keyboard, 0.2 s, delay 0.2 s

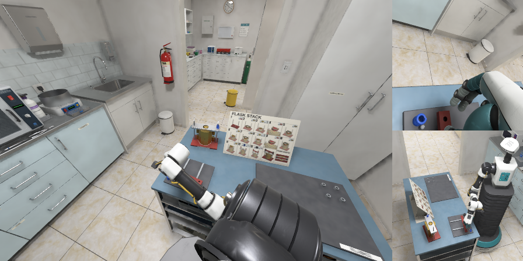R -138 606 449, 0 100 0, -52 0 86, 29, tips 15 25 124, 24 69 125, 6 69 125, -10 40 66, -21 39 60. Base. Head -51 38. Camera 1558, 0 62 79, 100 0 0

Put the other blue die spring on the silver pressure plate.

> a1 f1 s2 q1
